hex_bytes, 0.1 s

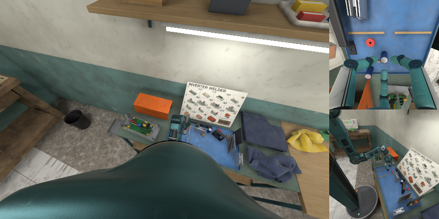R 125 765 319, 1 100 1, -73 1 -68, 35, tips 0 -26 152, 22 13 152, -23 13 152. Base. Camera 843, 0 84 54, 100 0 0

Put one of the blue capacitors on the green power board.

7FA80385C800800800C1C800800800800800800800800800800800800
